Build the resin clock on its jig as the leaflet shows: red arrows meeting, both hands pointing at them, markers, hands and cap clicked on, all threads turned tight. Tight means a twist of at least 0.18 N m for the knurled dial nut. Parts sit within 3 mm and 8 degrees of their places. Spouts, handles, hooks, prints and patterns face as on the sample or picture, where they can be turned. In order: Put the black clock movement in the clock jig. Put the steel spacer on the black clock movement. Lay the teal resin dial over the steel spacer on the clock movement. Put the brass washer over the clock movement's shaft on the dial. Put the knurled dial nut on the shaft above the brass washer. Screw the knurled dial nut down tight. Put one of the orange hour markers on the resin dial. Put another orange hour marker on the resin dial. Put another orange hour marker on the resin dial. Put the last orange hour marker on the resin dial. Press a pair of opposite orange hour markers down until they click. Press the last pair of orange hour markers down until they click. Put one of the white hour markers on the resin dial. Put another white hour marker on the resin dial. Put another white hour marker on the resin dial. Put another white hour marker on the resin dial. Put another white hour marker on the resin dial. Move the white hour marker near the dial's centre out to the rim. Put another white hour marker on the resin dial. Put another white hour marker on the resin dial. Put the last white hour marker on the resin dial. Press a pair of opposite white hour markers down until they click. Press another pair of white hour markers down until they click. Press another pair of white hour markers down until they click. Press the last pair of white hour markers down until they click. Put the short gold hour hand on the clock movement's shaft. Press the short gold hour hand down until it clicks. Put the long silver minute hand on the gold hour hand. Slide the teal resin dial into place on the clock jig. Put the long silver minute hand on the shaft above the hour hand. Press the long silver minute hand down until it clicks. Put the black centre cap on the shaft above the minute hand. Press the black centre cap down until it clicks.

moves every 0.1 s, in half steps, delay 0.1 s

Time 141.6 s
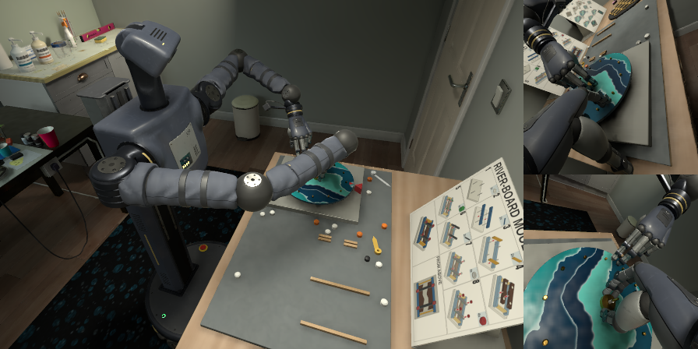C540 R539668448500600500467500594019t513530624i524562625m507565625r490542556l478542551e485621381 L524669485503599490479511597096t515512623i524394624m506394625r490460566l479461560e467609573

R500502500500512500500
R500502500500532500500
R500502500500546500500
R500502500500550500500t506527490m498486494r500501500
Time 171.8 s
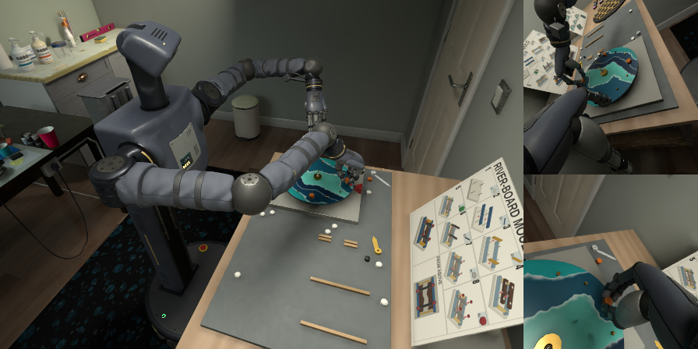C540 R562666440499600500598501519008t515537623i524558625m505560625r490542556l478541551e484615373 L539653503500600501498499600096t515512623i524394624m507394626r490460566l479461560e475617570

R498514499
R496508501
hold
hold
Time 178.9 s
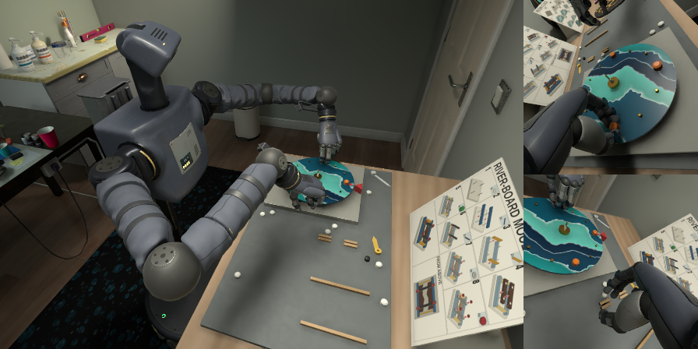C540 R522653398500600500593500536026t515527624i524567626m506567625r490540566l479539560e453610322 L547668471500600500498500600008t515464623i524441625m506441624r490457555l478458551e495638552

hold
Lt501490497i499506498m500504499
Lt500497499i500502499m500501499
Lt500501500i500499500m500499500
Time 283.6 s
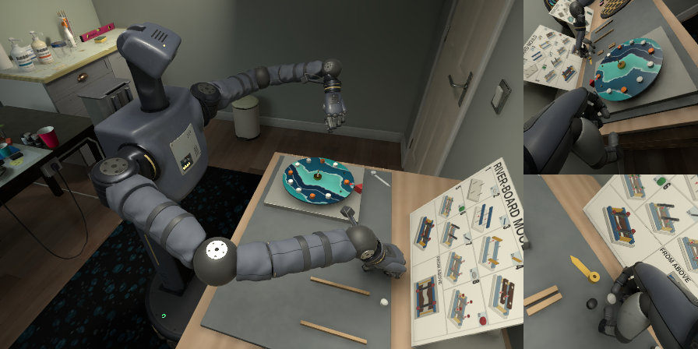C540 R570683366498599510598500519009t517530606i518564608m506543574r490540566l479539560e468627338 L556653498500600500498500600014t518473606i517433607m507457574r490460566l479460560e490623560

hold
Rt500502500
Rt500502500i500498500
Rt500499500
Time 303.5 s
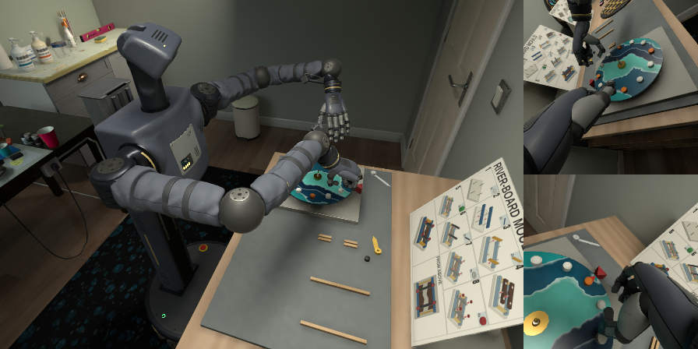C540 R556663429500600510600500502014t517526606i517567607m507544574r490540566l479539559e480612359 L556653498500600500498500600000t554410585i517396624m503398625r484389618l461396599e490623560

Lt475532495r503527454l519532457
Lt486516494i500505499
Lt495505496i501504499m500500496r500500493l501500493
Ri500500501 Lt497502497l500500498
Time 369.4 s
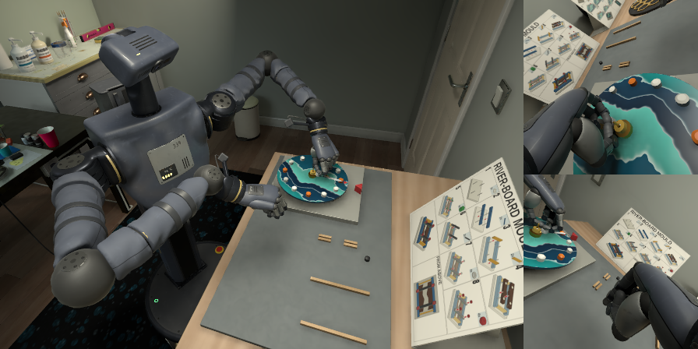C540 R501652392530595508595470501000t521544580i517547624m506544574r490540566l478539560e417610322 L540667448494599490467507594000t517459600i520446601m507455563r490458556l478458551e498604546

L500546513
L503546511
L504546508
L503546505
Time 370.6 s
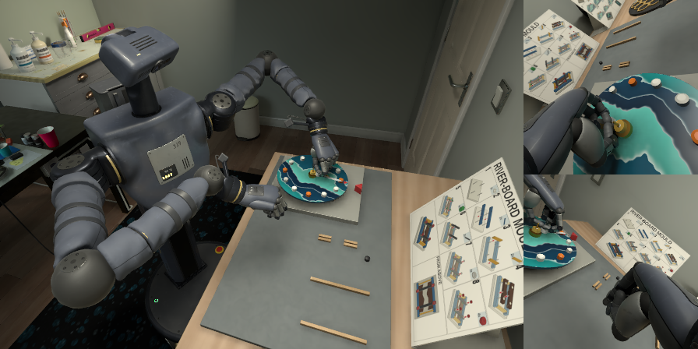C540 R501652392530595508595470501000t521544580i517547624m506544574r490540566l478539560e417610322 L540667448494599490467507594000t517459600i520446601m507455563r490458556l478458551e498604546

hold
hold
hold
L498518508
L498494508
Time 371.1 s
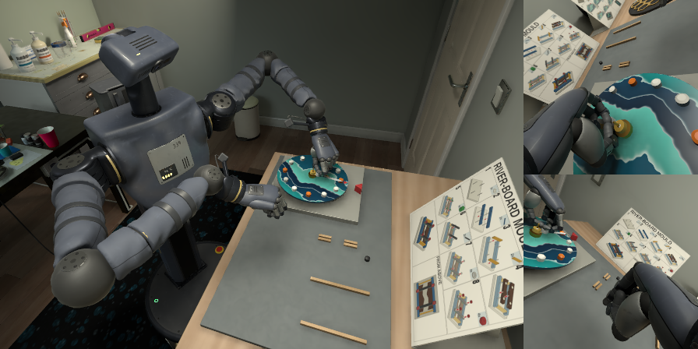C540 R501652392530595508595470501000t521544580i517547624m506544574r490540566l478539560e417611322 L539667448494599490467507594000t517458601i520446602m507455563r490458556l478458551e498604546

L498488506t501499502r500499499e513512494
L497484503t501498500i500503500
L493480502t500503502i499497502m500501508r500502507l501502506
L496480501m500501509
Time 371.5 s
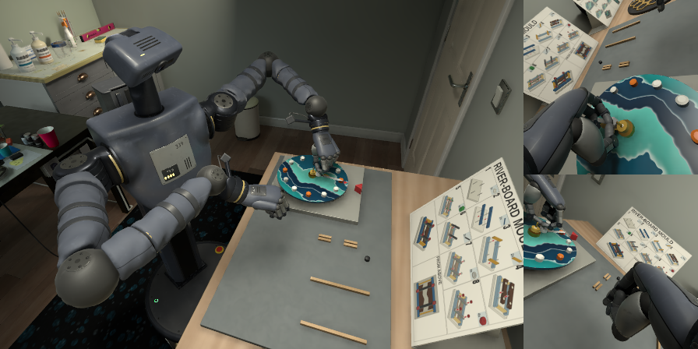C540 R502652392529595508596471501000t521544580i517547624m506544574r490540566l478539560e417610322 L539664449492599493467504594000t518459604i519447606m507455563r490457556l478458551e498604546

L499488502
Lr500500502
Lm500500502r500500502l500500502
R497500501 Lm500500502r500500502
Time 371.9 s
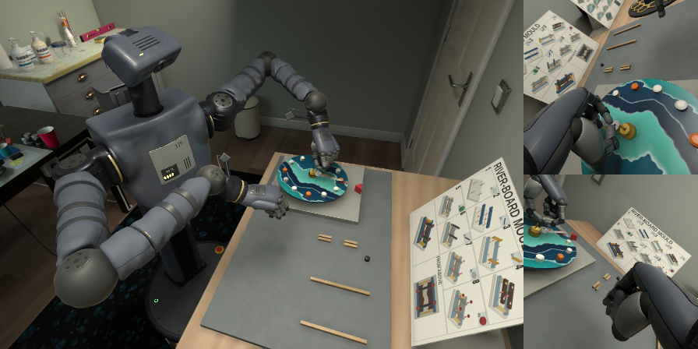C540 R502652392529595508596471501000t521544580i517547624m506544574r490540566l478539560e417610322 L539661449492599493467504594000t517462606i519444608m507456571r490460563l479460557e497604546

L497506501m500500502r500500502
R497502501 L497514501m499500502r500500502l500501501
L497514501
hold
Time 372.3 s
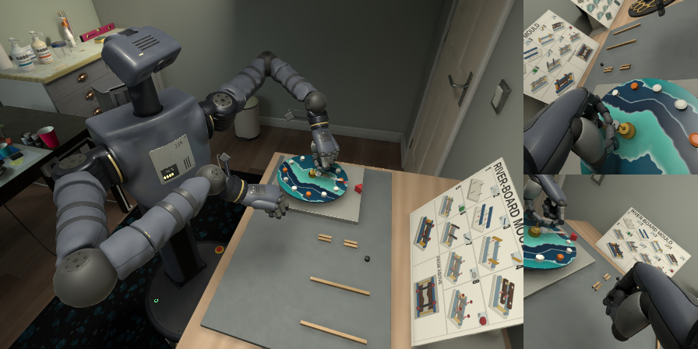C540 R502652392529595508596471501000t521544580i517547624m506544574r490540566l478539560e417610322 L539663449492599493467504594000t517462606i519444608m506457574r490460566l478461559e498604546

hold
L505494504
L518486504
L539484504
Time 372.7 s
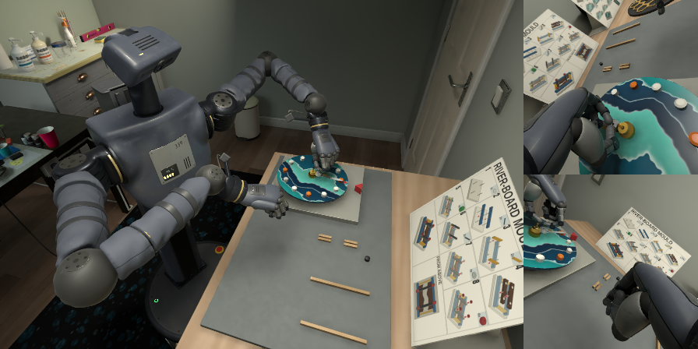C540 R502652392529595508596470501000t521544580i517547624m506544574r490540566l478539560e417610322 L540662449492599493467504594000t517462606i519444608m506457574r490460566l478461559e498604546

L554486503
L549490503
L535494503
L516498503500498500500
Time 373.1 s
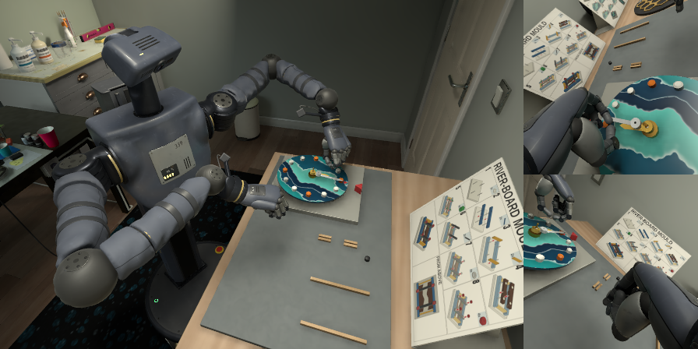C540 R502652392529595508596471501000t521544580i517547624m506544574r490540566l478539560e417610322 L549659449492599493467504594000t517462606i519444608m506457574r490460566l478461559e502607544

hold
hold
hold
L479506501
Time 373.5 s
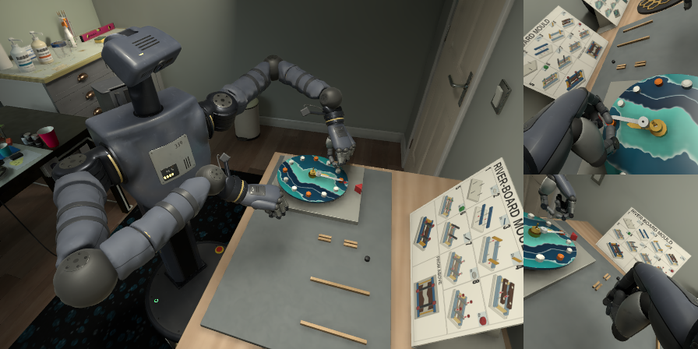C540 R502652392529595508596471501000t521544580i517547624m506544574r490540566l478539560e417610322 L552658449492599493467504594000t517462606i519444608m506457574r490460566l478461559e503607543

L458510501
L443514501
L441516500
L458518499
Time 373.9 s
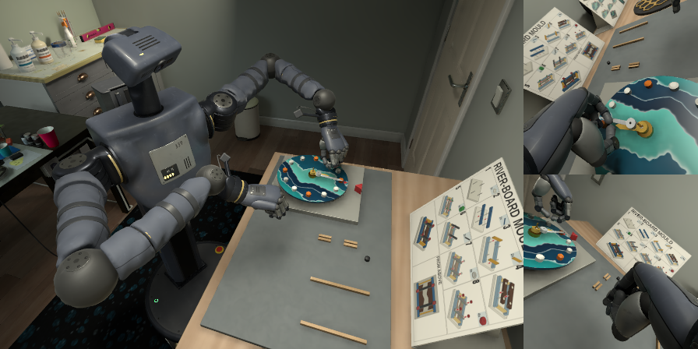C540 R502652392529595508596471501000t521544580i517547624m506544574r490540566l478539560e417610322 L543660449492599493467504594000t517462606i519444608m506457574r490460566l478461559e498604546

L480516498
L494512498
L497506501
hold
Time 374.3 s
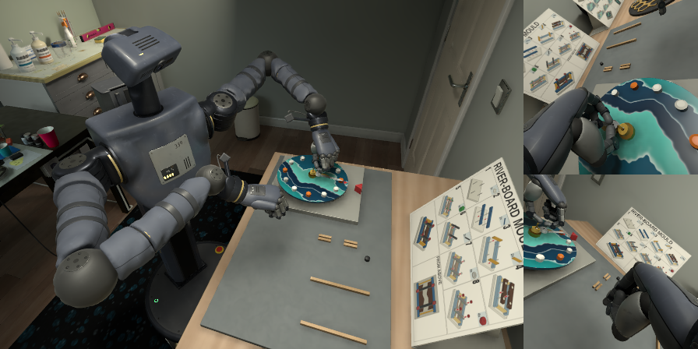C540 R502652392529595508596471501000t521544580i517547624m506544574r490540566l478539560e417610322 L539663448492599493467504594000t517462606i519444608m506457574r490460566l478461559e498604546

hold
L497504501
L497506501
L497508501
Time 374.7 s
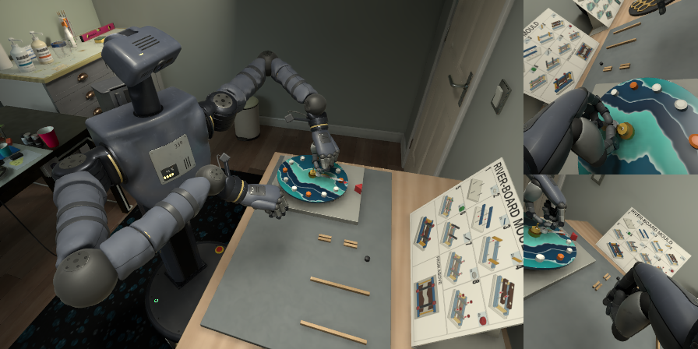C540 R502652392529595508596471501000t521544580i517547624m506544574r490540566l478539560e417610322 L539663448492599493467504594000t517462606i519444608m506457574r490460566l478461559e498604546

L497508501
L497504501500498500500
L499502502500494500500
L499502502498488499500
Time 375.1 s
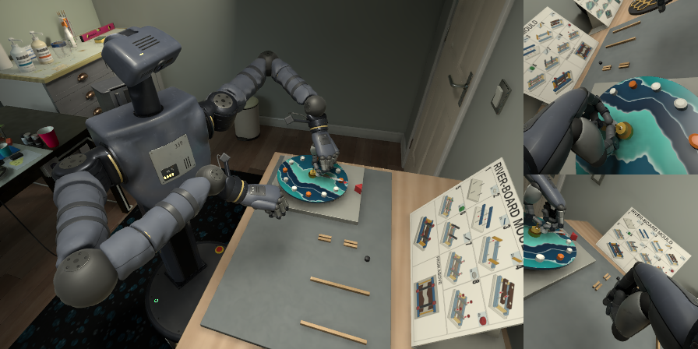C540 R502652392529595508596471501000t521544580i517547624m506544574r490540566l478539560e417610322 L539664448492599493465504594000t517462606i519444608m506457574r490460566l478461559e498604546

L497502503498484499500
L497500503500486500500
L499500504500490500500
hold
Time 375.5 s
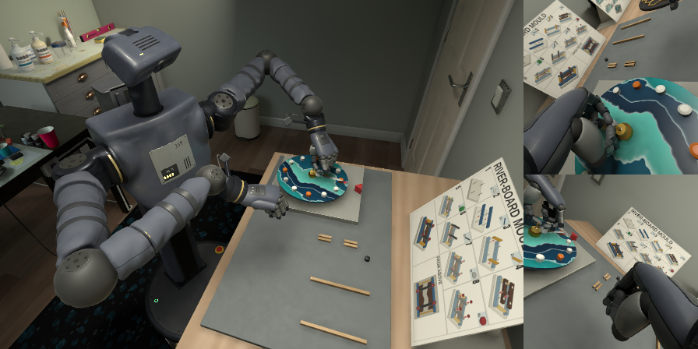C540 R502652392529595508596471501000t521544580i517547624m506544574r490540566l478539560e417610322 L539664448492599491457505590000t517462606i519444608m506457574r490460566l478461559e497602546

hold
hold
L497490501
L500480506
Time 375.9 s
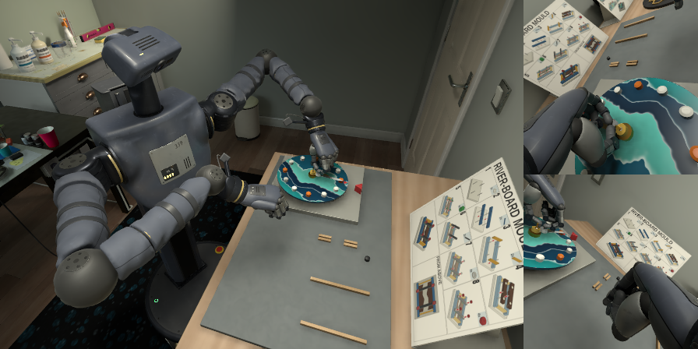C540 R502652392529595508596471501000t521544580i517547624m506544574r490540566l478539560e417610322 L539664448492599491455505589000t517462606i519444608m506457574r490460566l478461559e497602546

L509478524
L519482540
L519490540
L514494530
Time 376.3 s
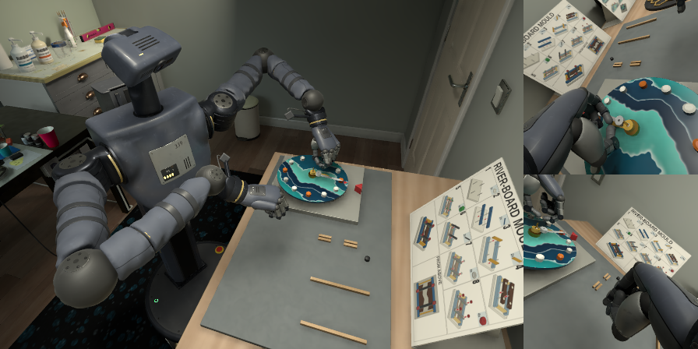C540 R502652392529595508596471501000t521544580i517547624m506544574r490540566l478539560e417610322 L542660453493599491455505589000t517462606i519444608m506457574r490460566l478461559e492601549

L506498514
L500500506
hold
hold
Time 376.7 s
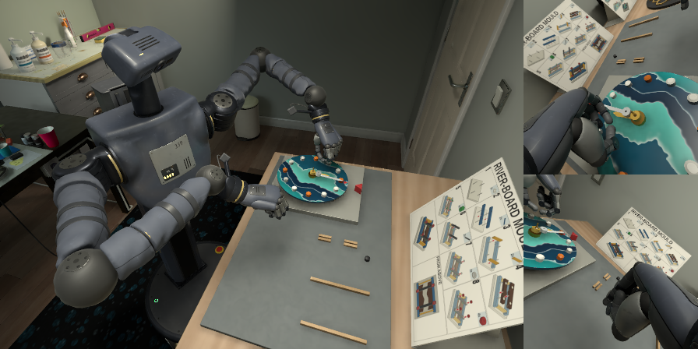C540 R502652392529595508596471501000t521544580i517547624m506544574r490540566l478539560e417610322 L543659456493599491455505589000t517462606i519444608m506457574r490460566l478461559e491601549

L491506489
L483510474
L479510466
L481510469
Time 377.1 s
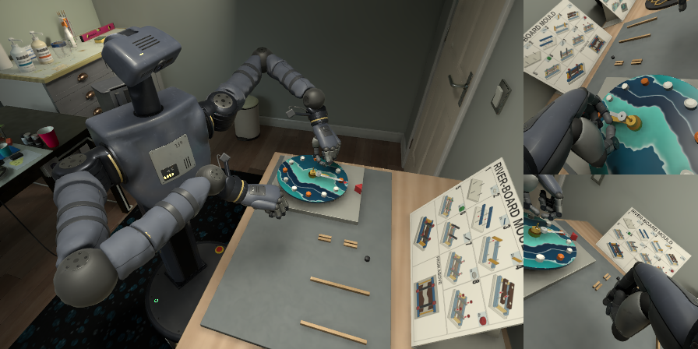C540 R502652392529595508596471501000t521544580i517547624m506544574r490540566l478539560e417610322 L541660451492599491455505589000t517462606i519444608m506457574r490460566l478461559e494601548

L485514481
L492516493
L496512499
hold
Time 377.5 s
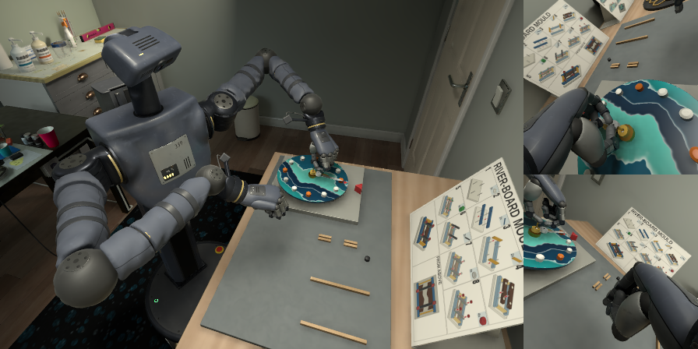C540 R502652392529595508596471501000t521544580i517547624m506544574r490540566l478539560e417610322 L539663448493599491455505589000t517462606i519444608m506457574r490460566l478461559e496601546

hold
hold
L499502504
L499506504
L499508504
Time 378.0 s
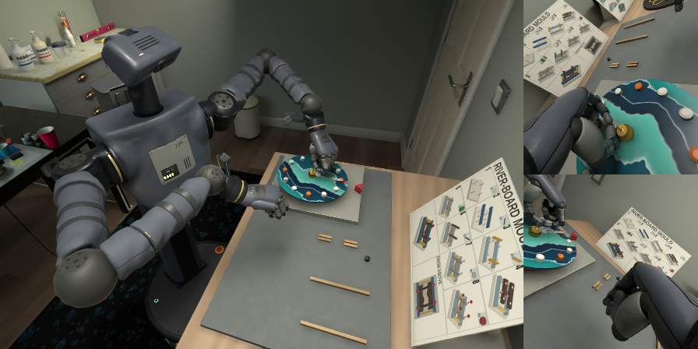C540 R502652392529595508596471501000t521544580i517547624m506544574r490540566l478539560e417610322 L539663448492599491455505589000t517462606i519444608m506457574r490460566l478461559e497601546

L499508502
L499504502500496500500
L497502501500492500500
L497500503501490498500e513512494
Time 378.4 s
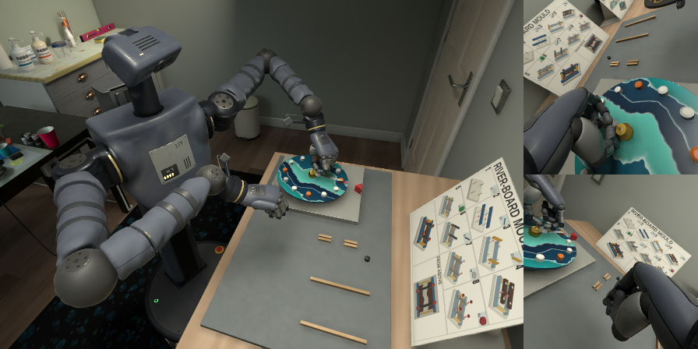C540 R502652392529595508596471501000t521544580i517547624m506544574r490540566l478539560e417610322 L539664448493599491453504588000t517462606i519444608m506457574r490460566l478461559e497601546

L497500503501490498500
hold
hold
hold
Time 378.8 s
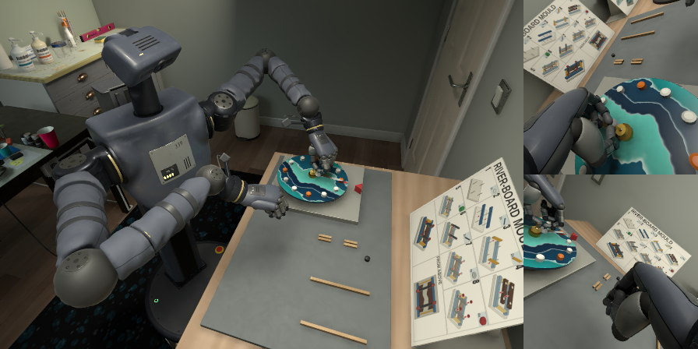C540 R502652392529595508596471501000t521544580i517547624m506544574r490540566l478539560e417610322 L539664448494599491449505586000t517462606i519444608m506457574r490460566l478461559e496602547

L499492502
L500480506
L509478524
L519482540
L519488540
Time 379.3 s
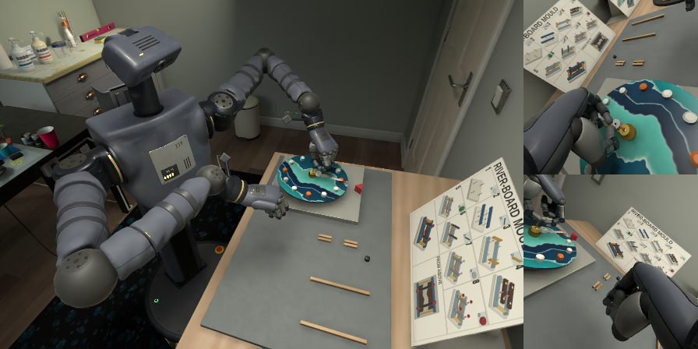C540 R502652392529595508596471501000t521544580i517547624m506544574r490540566l478539560e417610322 L541661451494599491449505586000t517462606i519444608m506457574r490460566l478461559e493601548

L512494529
L505498516
hold
hold
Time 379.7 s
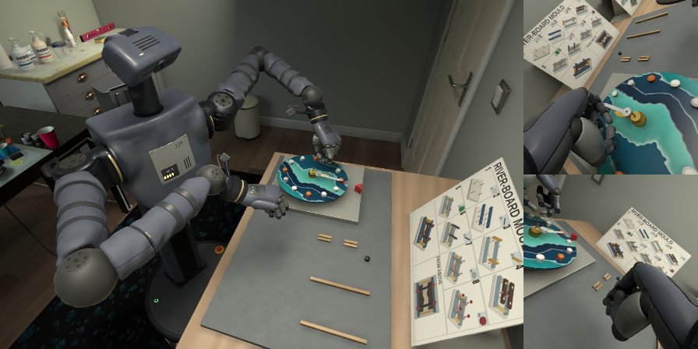C540 R502652392529595508596471501000t521544580i517547624m506544574r490540566l478539560e417610322 L543659456494599491449505586000t517462606i519444608m506457574r490460566l478461559e490600549

hold
L491506489
L483508474
L479510466
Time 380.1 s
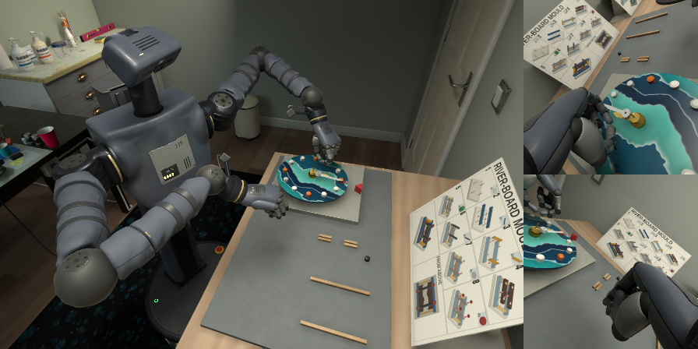C540 R502652392529595508596471501000t521544580i517547624m506544574r490540566l478539560e417610322 L542660453494599491449504586000t517462606i519444608m506457574r490460566l478461559e492600548

L481510469
L485514481
L492516493
L496512501
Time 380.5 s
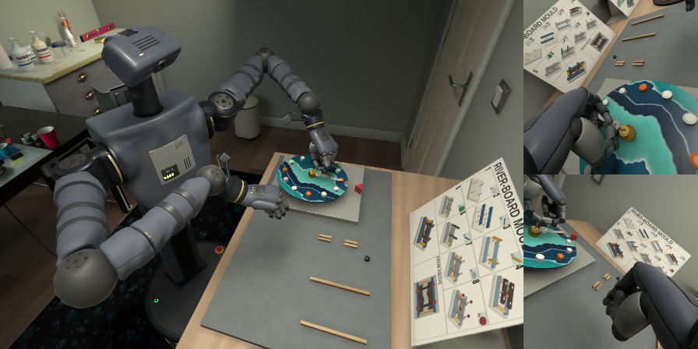C540 R502652392529595508596471501000t521544580i517547624m506544574r490540566l478539560e417610322 L539662448494599491449504586000t517462606i519444608m506457574r490460566l478461559e496601547

hold
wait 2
L499504502
L499506502
L497508501
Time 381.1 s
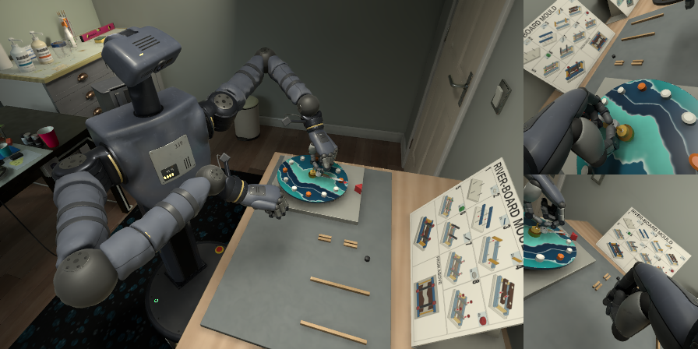C540 R502652392529595508596471501000t521544580i517547624m506544574r490540566l478539560e417610322 L539663448494599491449504586000t517462606i519444608m506457574r490460566l478461559e496601547

L497508501500498500500
L497506501500494500500
L499502502500488500500
L499500502500486500500
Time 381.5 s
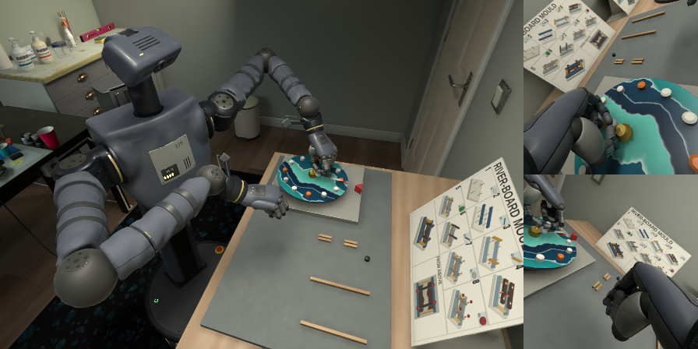C540 R502652392529595508596471501000t521544580i517547624m506544574r490540566l478539560e417610322 L539665448494599491446504584000t517462606i519444608m506457574r490460566l478461559e496601546

L497500501500486500500
hold
L499502504500496500500
hold
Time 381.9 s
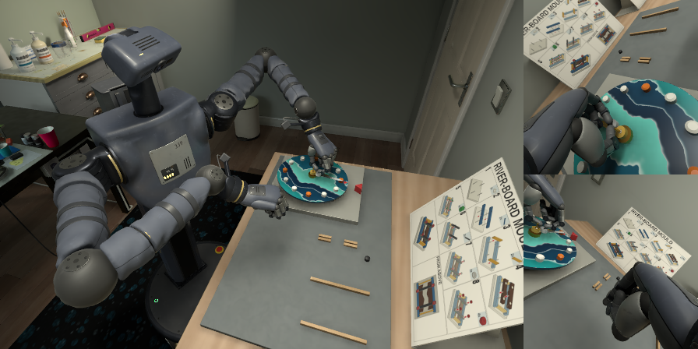C540 R502652392529595508596471501000t521544580i517547624m506544574r490540566l478539560e417610322 L539664448494599490440504580000t517462606i519444608m506457574r490460566l478461559e496600546

hold
hold
hold
L498488506
L498476512
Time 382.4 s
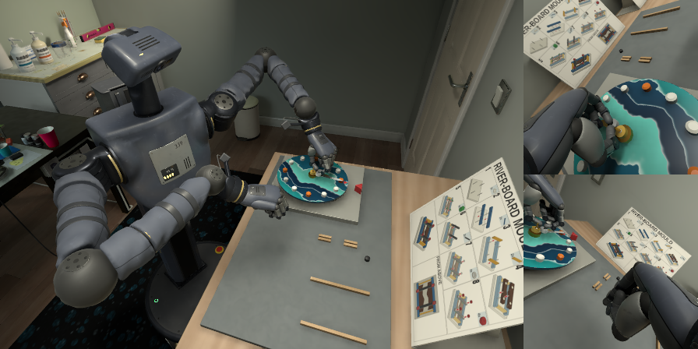C540 R502652392529595508596471501000t521544580i517547624m506544574r490540566l478539560e417610322 L539664448494599490439504580000t517462606i519444608m506457574r490460566l478461559e495600547

L496476524
L496486532
L496494524
hold
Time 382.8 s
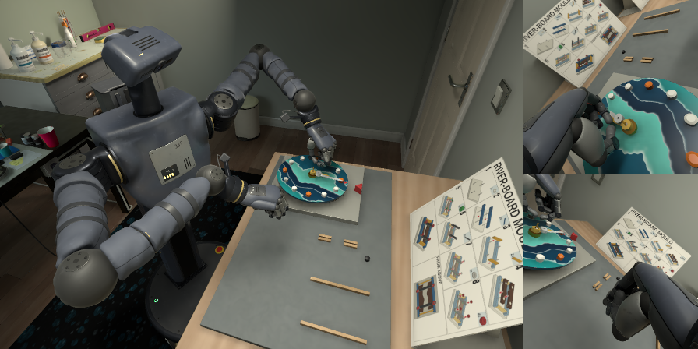C540 R502652392529595508596470501000t521544580i517547624m506544574r490540566l478539560e417610322 L539660453494599490439504579000t517462606i519444608m506457574r490460566l478461559e491598549

L499502502
hold
L498502499
L498504493
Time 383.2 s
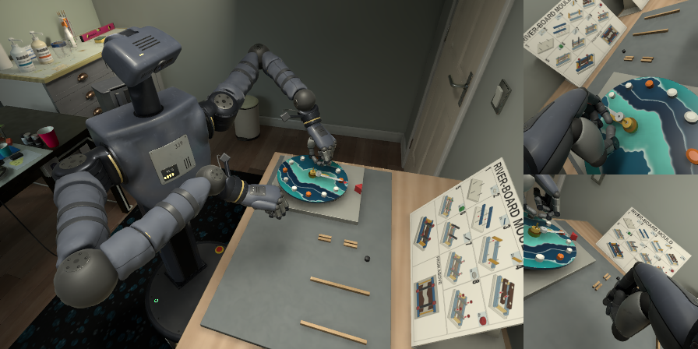C540 R502652392529595508596471501000t521544580i517547624m506544574r490540566l478539560e417610322 L539660453494599490439504579000t517462606i519444608m506457574r490460566l478461559e490598549

L499506483
L499508479
L498510480
L499512491
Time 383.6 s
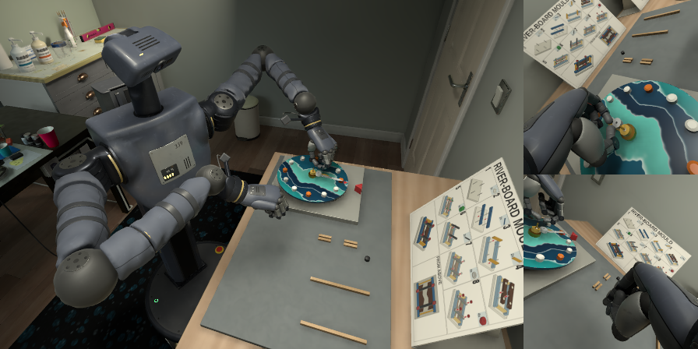C540 R502652392529595508596471501000t521544580i517547624m506544574r490540566l478539560e417610322 L539661449494599491439504579000t517462606i519444608m506457574r490460566l478461559e495599547

L498512499
L497508503
L497504501
hold
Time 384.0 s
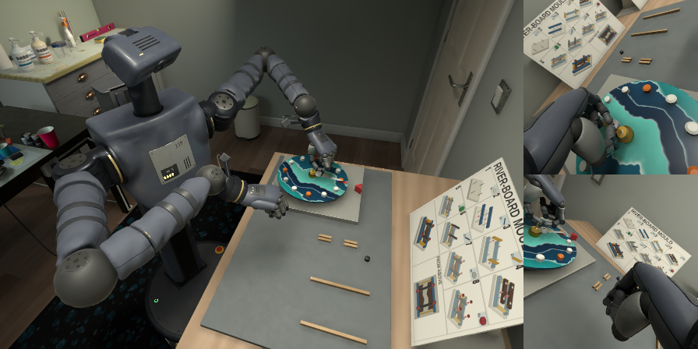C540 R502652392529595508596471501000t521544580i517547624m506544574r490540566l478539560e417610322 L539663448494599490439504580000t517462606i519444608m506457574r490460566l478461559e495600547

hold
L497504503
L497508503
L499510504
L499508504
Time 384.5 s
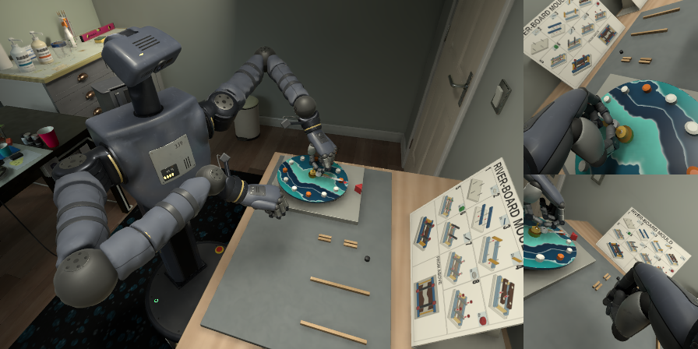C540 R502652392529595508596471501000t521544580i517547624m506544574r490540566l478539560e417610322 L539664448494599490439504579000t517462606i519444608m506457574r490460566l478461559e496600546

L499506502500496500500
L497502501500488500500
L497500503500480500500
L497500503498474499500
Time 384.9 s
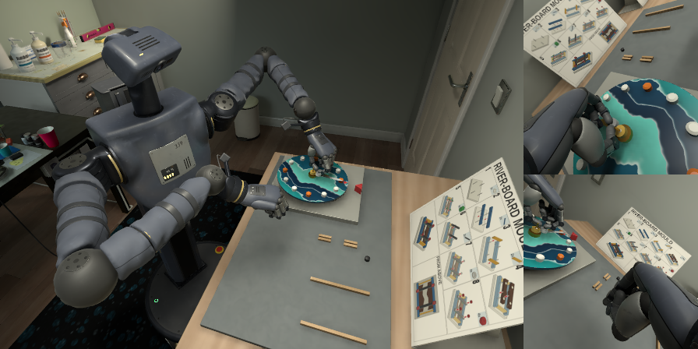C540 R502652392529595508596471501000t521544580i517547624m506544574r490540566l478539560e417610322 L539665448494599490435504576000t517462606i519444608m506457574r490460566l478461559e496600546

L499500504499478497500
L497500501501484498500
L497502501500492500500
L497502501
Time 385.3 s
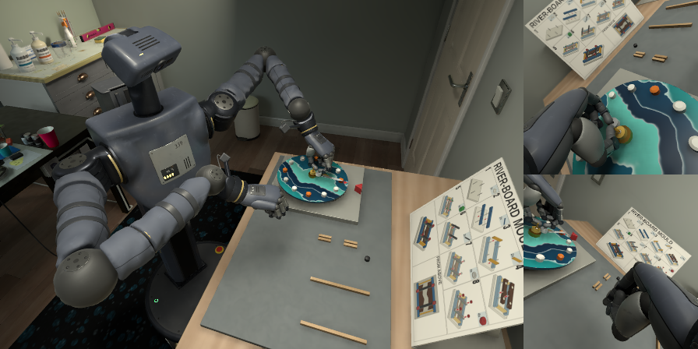C540 R502652392529595508596471501000t521544580i517547624m506544574r490540566l478539560e417610322 L539664449497599489425505566000t517462606i519444608m506457574r490460566l478461559e496600546

hold
hold
hold
L497502501500494500500
L497502501500490500500t501500500
